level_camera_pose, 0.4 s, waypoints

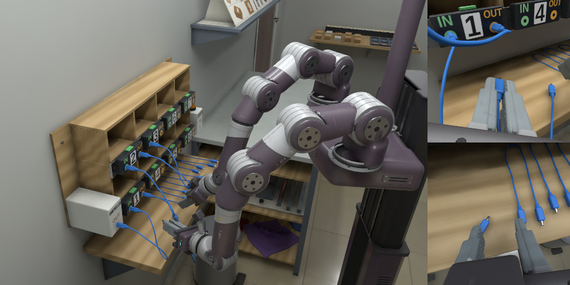R -71 823 1075, -57 72 39, 41 -16 90, 42. L -113 806 920, -71 14 69, 69 29 66, 12. Base. Camera 902, 2 48 88, 100 -3 0
R482706519443572539541484590042 L472702480429514569569529566012 B500500500

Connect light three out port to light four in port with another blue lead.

R482710511465582546578498563042 L472702480429514569569529566000
